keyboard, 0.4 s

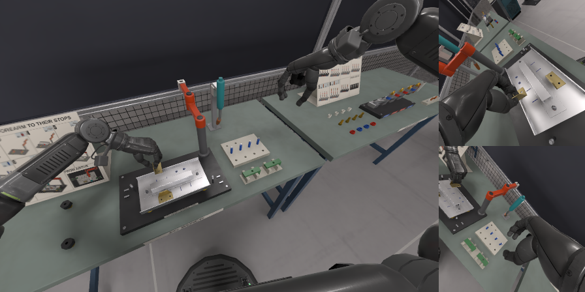R 210 244 416, -1 100 0, -69 0 72, 34, tips 15 23 125, 24 71 126, 6 72 126, -10 40 66, -21 39 59. L -251 492 360, 1 100 1, -93 1 -36, 0, tips 15 -39 124, 24 -52 125, 7 -52 125, -10 -42 56, -22 -42 51. Base. Head -9 47. Camera 615, 0 73 68, 100 0 0

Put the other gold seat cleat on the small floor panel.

R> x1 L> d30 f1 w5 q30
